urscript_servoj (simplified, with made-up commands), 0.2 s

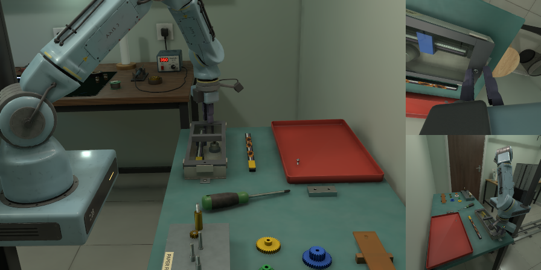R joints -29 46 26 100 -41 47 -152, 427 381 54, 0 0 -100, -49 87 0, 17. Torso joints 448. Base. Camera 481 -853 498, -6 93 -37, 100 4 -5
servoj([-0.4974, 0.7947, 0.4555, 1.7529, -0.7228, 0.8289, -2.6461])
rq_move(196)
set_torso([0.448])
set_base([0.000, 0.000, 0.0000])

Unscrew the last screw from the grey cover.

servoj([-0.5124, 0.7879, 0.4313, 1.7572, -0.6942, 0.8180, -2.5519])
set_base([0.000, 0.000, -0.0001])
